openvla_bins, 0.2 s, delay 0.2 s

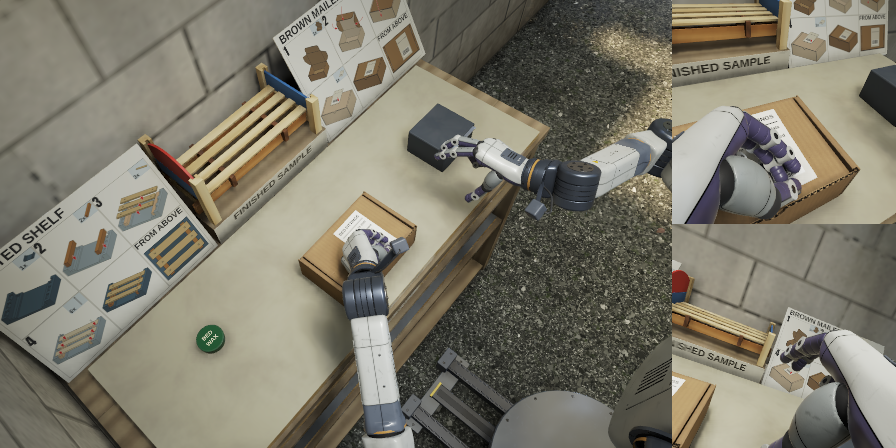R 239 -97 1041, -57 24 79, -56 -82 -15, 90, tips 15 -6 124, 24 99 126, 6 99 126, -10 41 66, -22 39 59. L 100 44 1087, 55 -1 83, 64 65 -42, 1, tips 15 -38 124, 23 -55 125, 6 -52 123, -10 -40 66, -21 -39 60. Camera 1077, -6 -51 -86

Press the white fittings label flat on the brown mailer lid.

128 128 128 128 128 128 239 128 128 128 128 128 128 128 128 128 128 128 128 128 128 128 115 119 134 128 128 128 8 128 128 128 128 128 128 128 125 129 128 128 128 128 128 128
